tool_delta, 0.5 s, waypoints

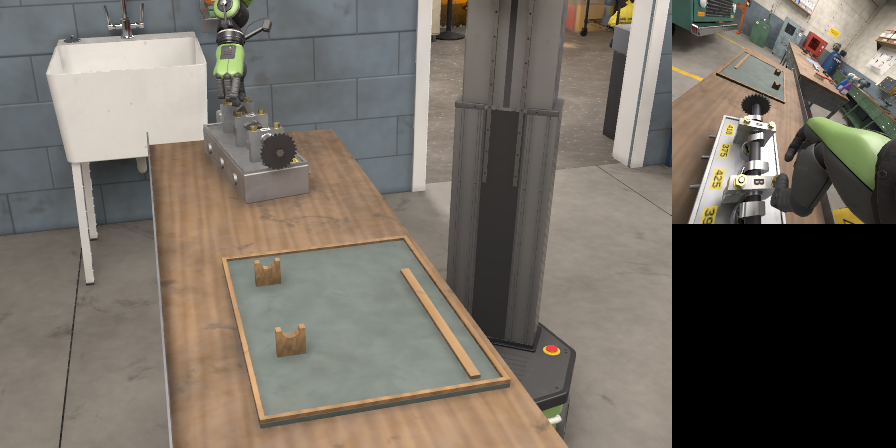R -229 533 1760, 6 100 -1, -9 -1 -100, 10, tips 17 29 107, 18 65 108, 6 43 74, -10 40 66. Base. Camera 1562, -1 43 90, 100 1 0

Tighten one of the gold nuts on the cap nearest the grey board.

R572556479498479423500t499500500i500500500m500500500r500500500 B500500500
